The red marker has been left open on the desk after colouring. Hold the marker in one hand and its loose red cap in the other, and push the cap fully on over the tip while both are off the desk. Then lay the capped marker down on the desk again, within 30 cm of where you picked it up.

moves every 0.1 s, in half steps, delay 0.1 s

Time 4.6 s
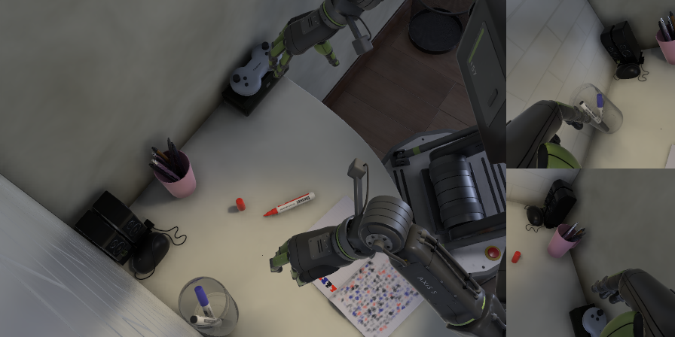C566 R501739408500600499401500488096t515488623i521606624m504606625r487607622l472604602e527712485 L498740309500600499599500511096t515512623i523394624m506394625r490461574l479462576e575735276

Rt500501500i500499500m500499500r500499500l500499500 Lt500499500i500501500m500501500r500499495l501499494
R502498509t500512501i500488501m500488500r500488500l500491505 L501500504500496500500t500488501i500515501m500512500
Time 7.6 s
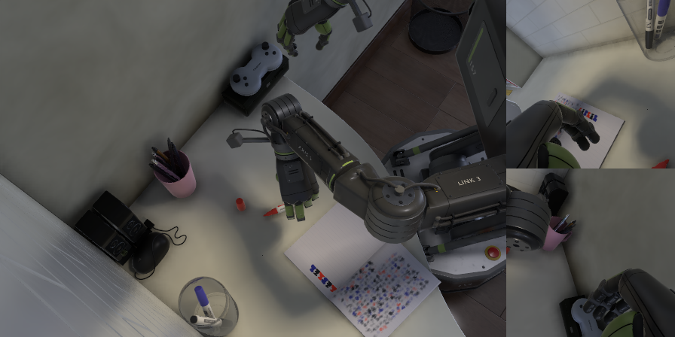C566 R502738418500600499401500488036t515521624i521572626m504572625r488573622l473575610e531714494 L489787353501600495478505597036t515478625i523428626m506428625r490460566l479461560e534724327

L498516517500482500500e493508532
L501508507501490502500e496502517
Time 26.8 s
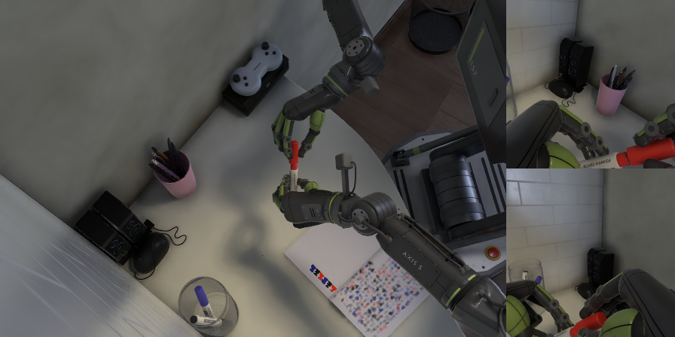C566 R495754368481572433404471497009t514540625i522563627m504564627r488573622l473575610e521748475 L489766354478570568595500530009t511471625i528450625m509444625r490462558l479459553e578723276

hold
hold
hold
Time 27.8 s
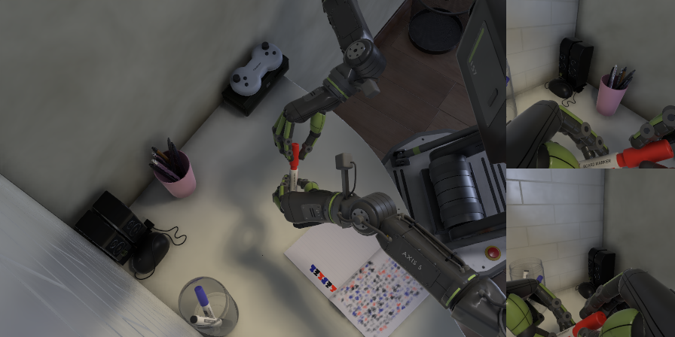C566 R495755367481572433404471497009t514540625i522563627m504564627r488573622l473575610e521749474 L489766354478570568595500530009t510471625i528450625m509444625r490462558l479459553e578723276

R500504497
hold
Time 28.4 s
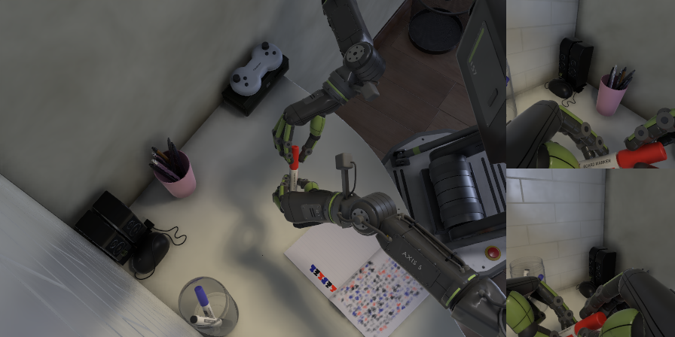C566 R495756366481572433404471497009t514540625i522563627m504564627r488573622l473575610e521749473 L489766355478570568595500530009t511471625i528450625m509444625r490462558l479459553e578723276

R502508493
R501510492
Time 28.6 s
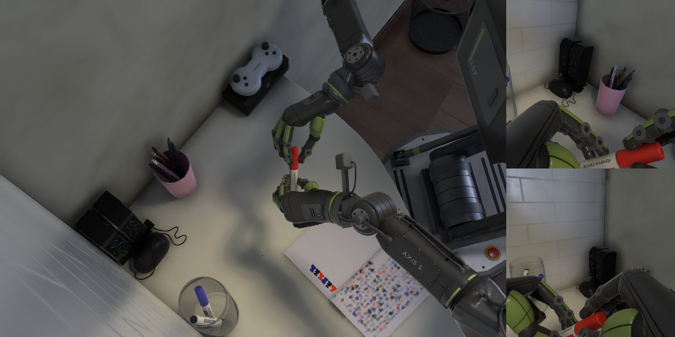C566 R495756366481572433404471497009t514540625i522563627m504564627r488573622l473575610e521750473 L489766354478571568595500531009t510471625i528450625m509444625r490462558l479459553e578723276

R500510490
R501510492
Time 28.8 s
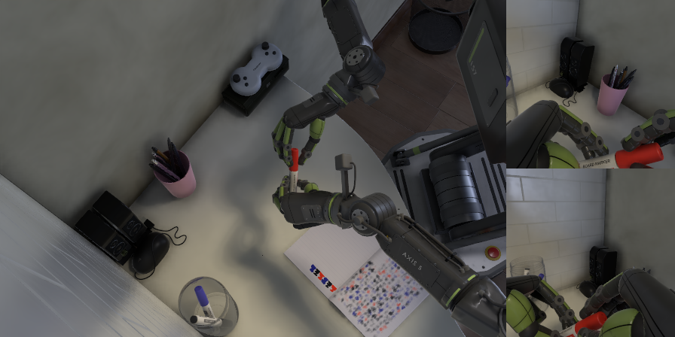C566 R495757365481572433404471497009t514540625i522563627m504564627r488573622l473575610e521750472 L489767354478571567595500531009t510471625i528450625m509444625r490462558l479459553e578723276

R502510493
R502510493
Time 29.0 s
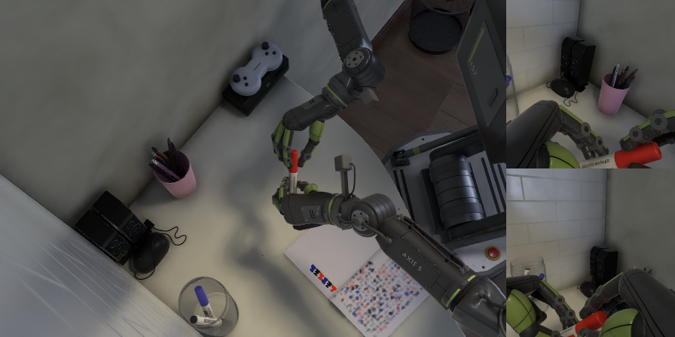C566 R495758364481571433404471497009t514540625i522563627m504564627r488573622l473575610e521751472 L489767354478571567595500531009t509471625i528450625m509444625r490462558l479459553e578723276

hold
R502506496
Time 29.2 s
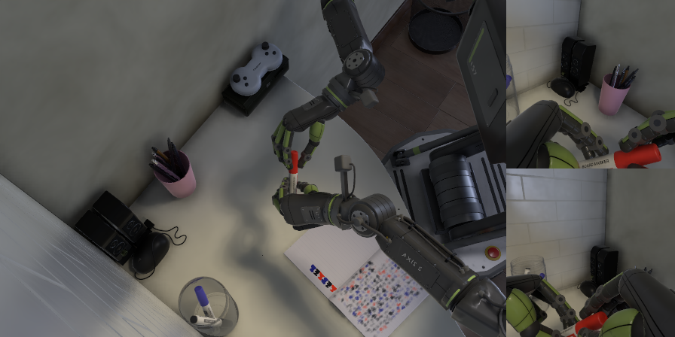C566 R495758364480571433404471497009t514540625i522563627m504564627r488573622l473575610e521751471 L489767353478571567595500531009t508471624i528450625m509444625r490462558l479459553e578723276

R503498503
R503492510
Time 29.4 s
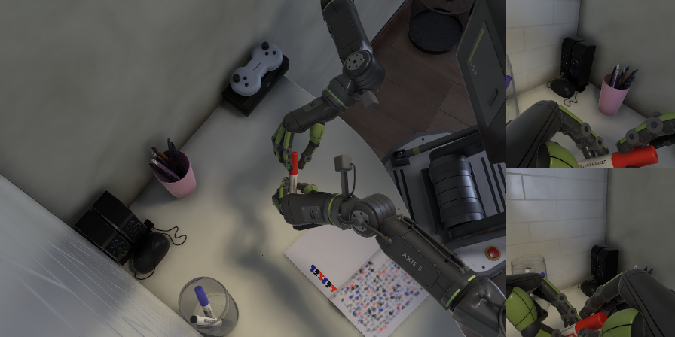C566 R495758363481572433404471497009t514540625i522563627m504564627r488573622l473575610e521751471 L489767354478571567595500531008t506470624i527450625m509444625r490462558l479459553e578723276

R503488513
R503486513
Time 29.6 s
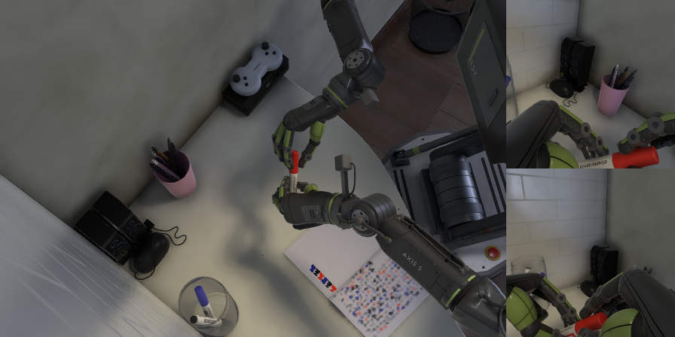C566 R495758364481572433404471497009t514540625i522563627m504564627r488573622l473575610e521750472 L489766354478570568595500531008t506470624i527450625m509444625r490462558l479459553e578723276

R502486512
R502488509
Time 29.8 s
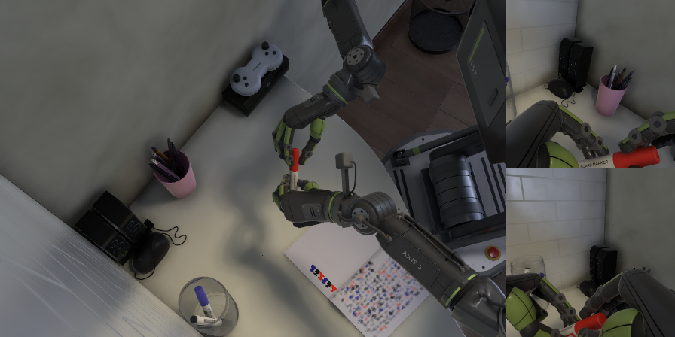C566 R495757365481572433404472496009t514540625i522563627m504565627r488573622l473575610e521750473 L489766355478570568595500530008t507470624i528450625m509444625r490462558l479459553e578723276

R501488507
hold
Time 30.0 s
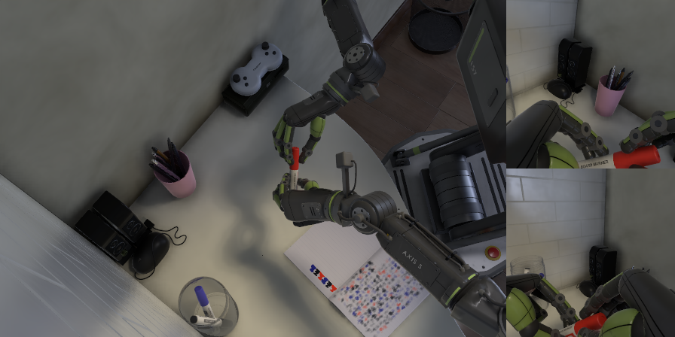C566 R495756366481572433404472496009t514540625i522563627m504565628r488573622l473575610e521750473 L490766355478570568595500530008t507471624i528450625m509444625r490462558l479459553e578723276

hold
hold
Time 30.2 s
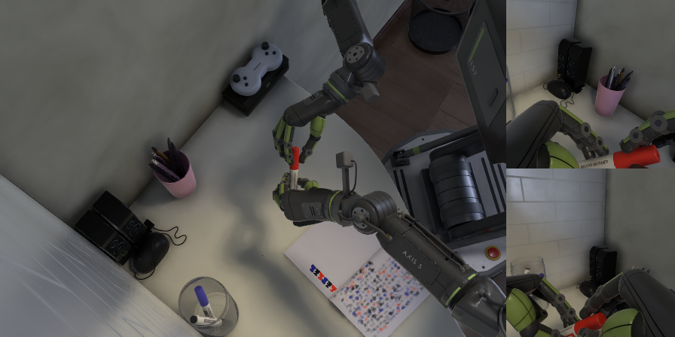C566 R495756366482572433404472496009t514540625i522563627m504565628r488573622l473575610e521749473 L490765355478570568595500530008t507471624i528450625m509444625r490462558l479459553e578723276

R501496504t499502499i500496499m501495498
R500498503t500501500i500499500m500499500
Rt500498500i500502500m500502500r500502500l500502500
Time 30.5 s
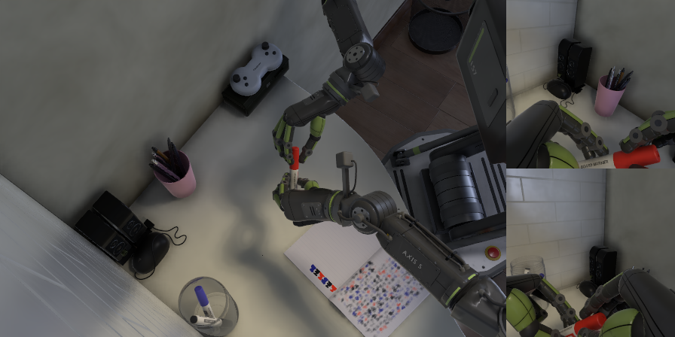C566 R495756366481572433404472496010t514539625i522563627m504565628r488573622l473575610e521750473 L490765355478570568595500530008t507471624i528450625m509444625r490462558l479459553e578723276

R501496502t500497500i500505500m500505500r500505500l500505500
Rt500488499i499509499m500509499r500510500l500511500
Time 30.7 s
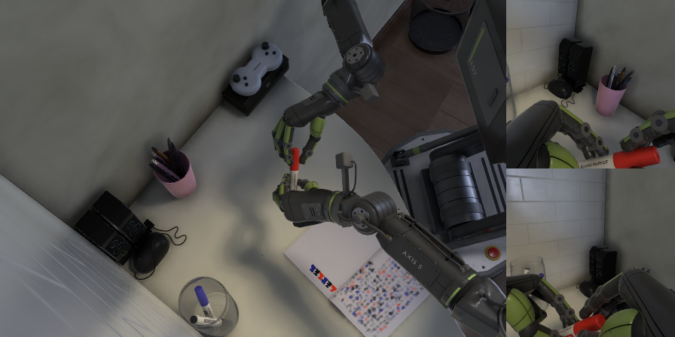C566 R495756366481572433404472496012t514537625i522564627m504566628r488574622l473575610e521750473 L489766355478570568595500530008t507470624i528450625m509444625r490462558l479459553e578723276

R503494503t501478498i499513498m500514498r500516500l500517498
R503486513t501484499i499509499m500507498r500510500l500510499
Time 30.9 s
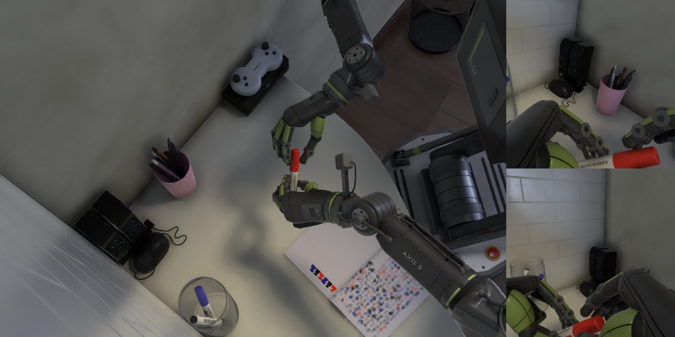C566 R495756366481572433404471497021t514533625i522568627m504570627r488579622l473581610e521750473 L489766354478570568595500531008t507470624i528451625m509444625r490462558l479459553e578723276

R505478522i500504500m500501499r500502500l500501500
R505468535r500494500l500494501
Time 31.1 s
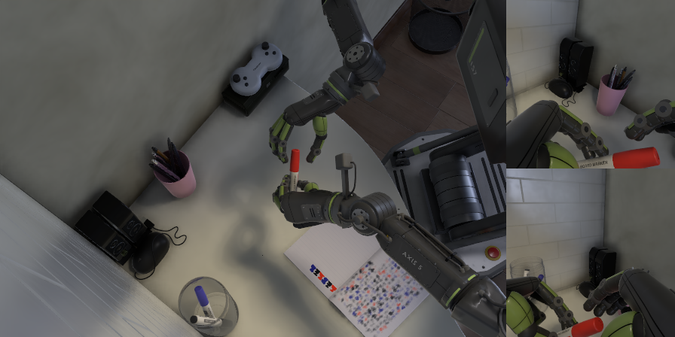C566 R495755367481572433404471497043t515519624i521576626m504578626r487589622l472592608e521749474 L489766354478570568595500530008t507470624i528451625m509444625r490462558l479459553e578723276

R508460548t500500501i500499500r500492500l500494501 L501498504497500500500
R506462565r500491500l500493500 L501504507494502499500
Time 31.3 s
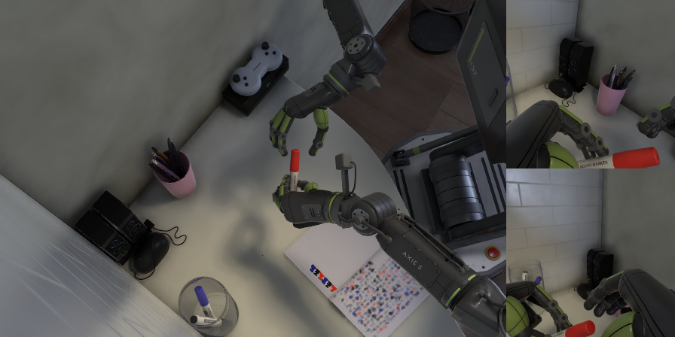C566 R496752370481572433404471496044t515518624i521577626m504576626r488586622l473588609e521747477 L489766354478570568595500530008t507470624i528451625m509444625r490462558l479459553e578723276

R505470576t500501500r500493500l500492500 L499510511489506499500
R503476583 L494522518480510498500
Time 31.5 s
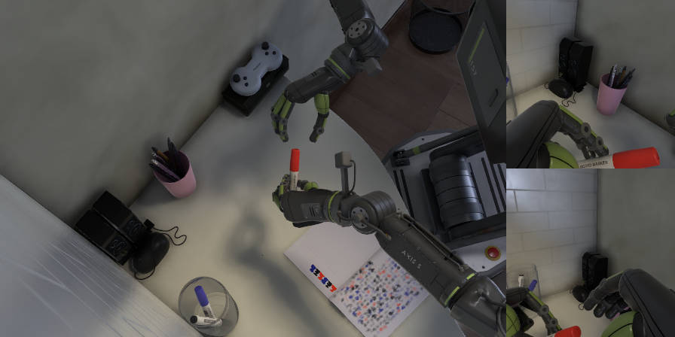C566 R496748376481572433404471497043t515518625i521576626m504576626r488580622l473584610e523745483 L489767355479572566595500530008t507470624i528451625m509444625r490462558l479459553e577723276

R503478586 L492530525472512497500
R503480588 L492536528467514498500e451478535
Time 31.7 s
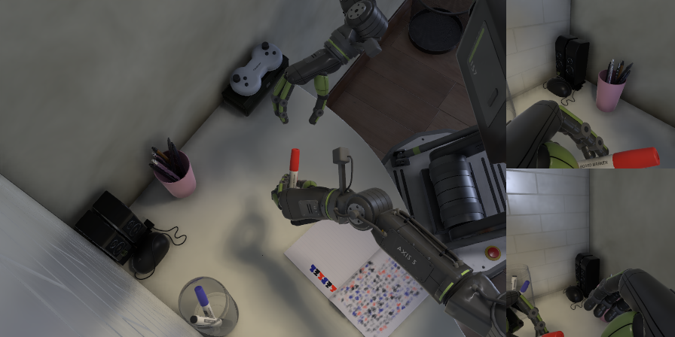C566 R497745385481571433404471497043t515518624i521576626m504576626r488577622l473579609e526743492 L489769356482576562596501526008t507470624i528451625m509444625r490462558l479459553e574721278

R504480584 L491538530466516499500
R505482569 L491538530466516497500
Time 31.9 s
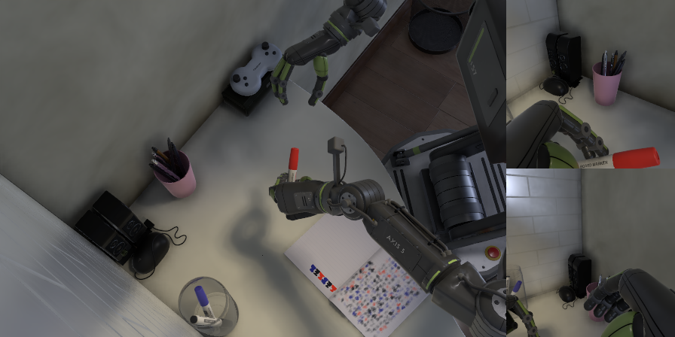C566 R497743395481572433404471497043t515518624i521576626m504576626r488576622l472578609e532742501 L488774359486584553598503521008t507470624i528451625m509444625r490462558l479459553e569719282

R504486549 L492538528466514497500
R502492524 L492540528466514497500
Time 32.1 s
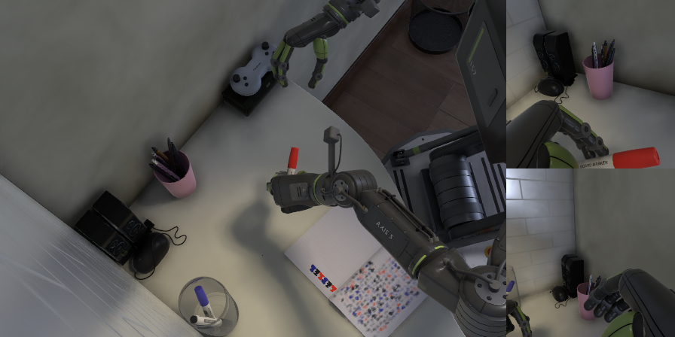C566 R497742403481571433404471497043t515518624i521576626m504576626r488576622l472578609e537742508 L487779362490590543599505514008t507470624i528451625m509444625r490462558l479459553e563717286

R501496507 L492540528466514497500
L490540529467516498500e449486560
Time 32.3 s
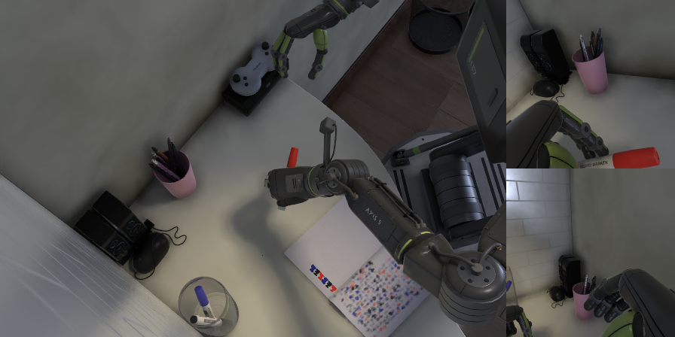C566 R497741406481571433404471496043t515518624i521576626m504576626r488576622l472578609e540741511 L486783365493595531600505508008t507470624i528451625m509444625r490462558l479459553e557716292

L493540529467516498500e451488563
L493540529467514498500e454492566
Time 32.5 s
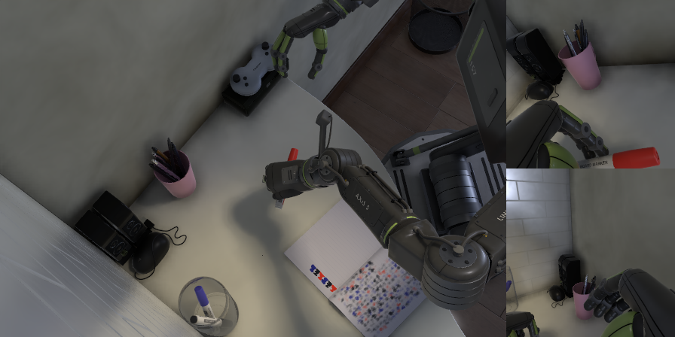C566 R497741406481571433404471496043t515518624i521576626m504576626r488576622l472578609e540741511 L484788368496598519600504502008t507470624i528451625m509444625r490462558l479459553e551714298

L493542526470512498500
L495542519476510499500
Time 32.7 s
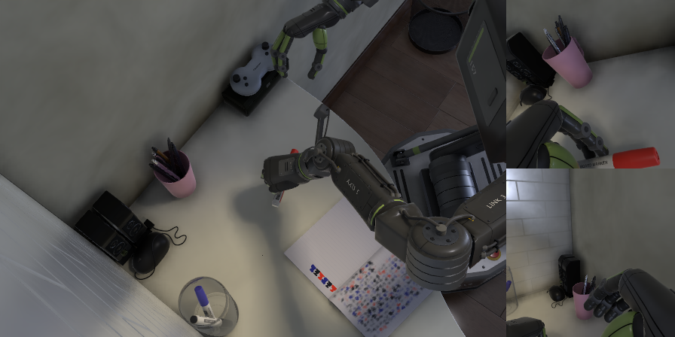C566 R497741406481572433404471496043t515518624i521576626m504576626r488576622l472578609e540741511 L484793371497600507600503496008t507470624i527451625m509444625r490462558l479459553e546713306

L499544511484508500500
L500538503
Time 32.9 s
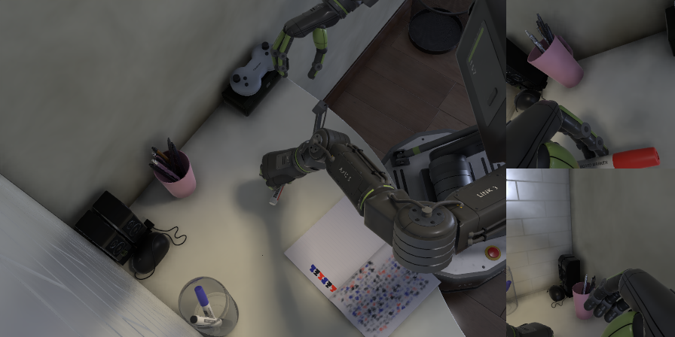C566 R497741406481571433404471497043t515518624i521576626m504576626r488576622l472578609e540741511 L483798373498600498600502491008t507470624i528451625m509444625r490462558l479459553e542715311

L502532499
L502520499500500500500
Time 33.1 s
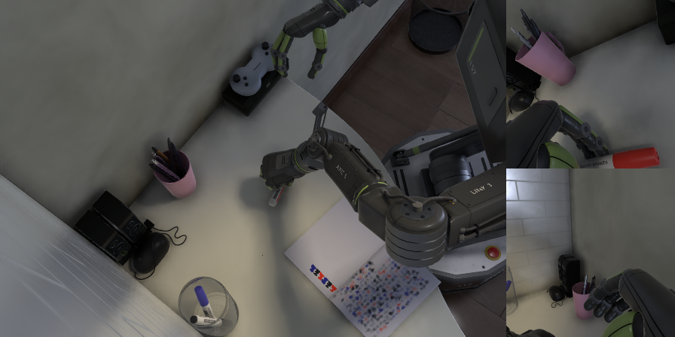C566 R497741406481571433404471497043t515518624i521576626m504576626r488576622l472578609e540741511 L483803373498600495599501490008t507470624i527451625m509444625r490462558l479459553e541717313

L503510500
L503504500
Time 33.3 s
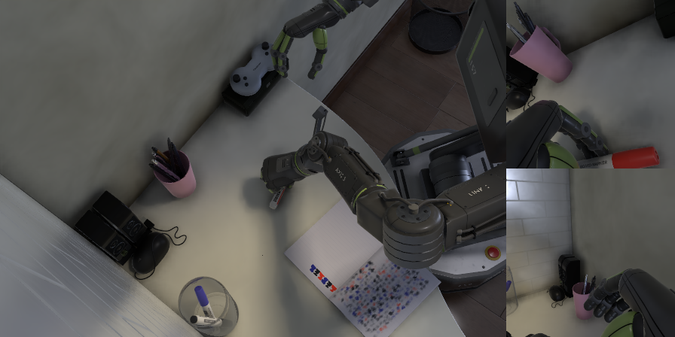C566 R497741406481572433404471497043t515518624i521576626m504576626r488576622l472578609e540741511 L483805373498600495599501490008t506470624i527451625m509444625r490462558l479459553e540719313

hold
hold
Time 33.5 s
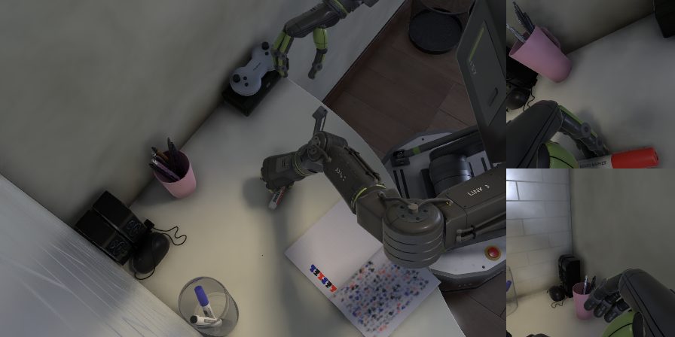C566 R497741406481571433404471497043t515518624i521576626m504576626r488576622l472578609e540741511 L483806373498600495599502490008t506470624i527451625m509444625r490462558l479459553e540719313

hold
hold
R500500497
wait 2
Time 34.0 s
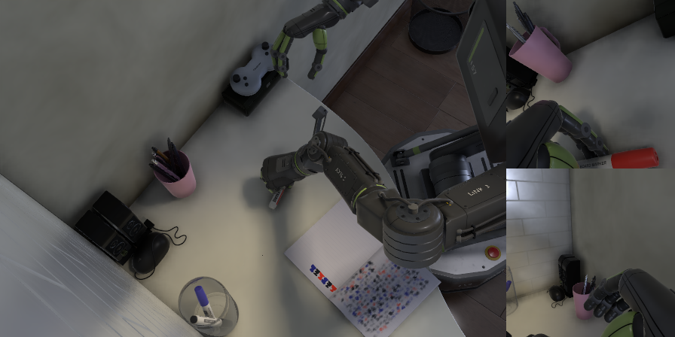C566 R497741406481571433404471497043t515518624i521576626m504576626r488576622l472578609e540741511 L483806373498600495599502490008t506470624i527451625m509444625r490462558l479459553e540719313

hold
L503500497t506483496i496507497m498509496
L502498496t500501500i500501500m500501500
Lt500502500i500498500m500498500
